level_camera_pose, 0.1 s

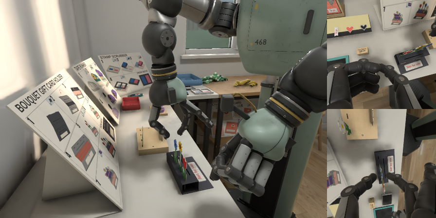R 23 229 444, 14 99 4, 96 -15 22, 20, tips 0 -20 144, 23 97 134, 0 18 146, -23 96 134. L 99 236 285, -58 81 6, 10 0 100, 0, tips 0 0 145, 23 -11 108, 0 -12 108, -23 -11 108. Base. Camera 355, 0 35 94, 100 1 0
R506557361514599504596485522020t500500500i500500500m500500500r500500500 L525559321442581506510500600000t500500500i500500500m500500500r500500500 B500500500

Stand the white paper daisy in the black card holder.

R498557366514599504597485520021t500500501i500504496m500501500r500506495
